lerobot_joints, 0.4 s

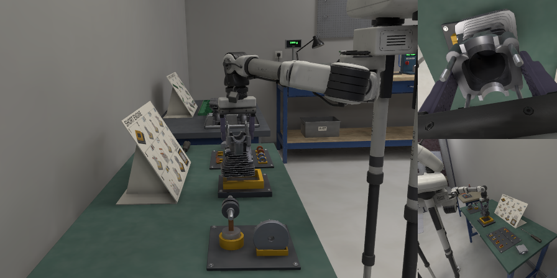R joints -72 96 79 123 80 96 33, 635 70 1012, 1 1 -100, 100 8 1, 76. Torso joints 667. Base. Camera 666 1247 1290, 5 -97 -23, -100 -4 -4
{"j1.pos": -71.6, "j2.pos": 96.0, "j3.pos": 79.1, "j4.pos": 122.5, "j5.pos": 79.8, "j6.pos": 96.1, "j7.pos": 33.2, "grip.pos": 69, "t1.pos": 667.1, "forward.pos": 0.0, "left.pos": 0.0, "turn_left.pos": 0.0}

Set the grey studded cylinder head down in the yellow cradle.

{"j1.pos": -67.5, "j2.pos": 96.4, "j3.pos": 80.4, "j4.pos": 127.9, "j5.pos": 79.6, "j6.pos": 93.7, "j7.pos": 29.2, "grip.pos": 60, "t1.pos": 666.1, "forward.pos": -0.1, "left.pos": -0.1, "turn_left.pos": 0.0}
